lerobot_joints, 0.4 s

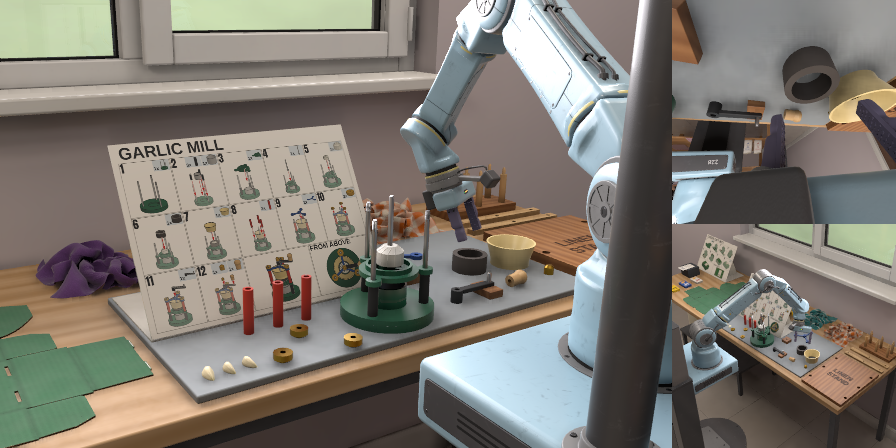R joints 18 53 6 88 -42 68 -46, 560 -177 851, -33 -19 -92, 50 -86 0, 72. Torso joints 531. Base. Camera -412 693 1252, 81 -50 -29, -52 -85 1
{"j1.pos": 17.6, "j2.pos": 53.2, "j3.pos": 5.8, "j4.pos": 88.1, "j5.pos": -42.2, "j6.pos": 68.1, "j7.pos": -46.3, "grip.pos": 100, "t1.pos": 531.4, "forward.pos": 0.0, "left.pos": 0.0, "turn_left.pos": 0.0}

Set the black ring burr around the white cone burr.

{"j1.pos": 17.4, "j2.pos": 55.5, "j3.pos": 5.6, "j4.pos": 88.0, "j5.pos": -42.0, "j6.pos": 65.6, "j7.pos": -44.6, "grip.pos": 100, "t1.pos": 531.4, "forward.pos": 0.0, "left.pos": 0.1, "turn_left.pos": 0.0}
